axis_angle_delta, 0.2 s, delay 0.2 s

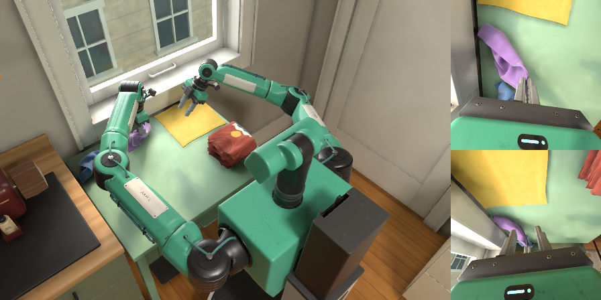R 737 -133 913, 16 53 -83, -98 4 -17, 40. L 769 67 891, 5 0 -100, -100 0 -5, 4. Base. Camera -249 470 1912, 51 -44 -74, -64 -77 1

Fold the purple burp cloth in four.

right position: -1.3 0.2 0.2; rotation: 0.74 0.61 0.28 1.6; gripper: 4.3
left position: -2.6 -0.1 8.2; rotation: -0.28 -0.96 -0.01 3.0; gripper: 0.0
base: 0.0 0.0 0.0
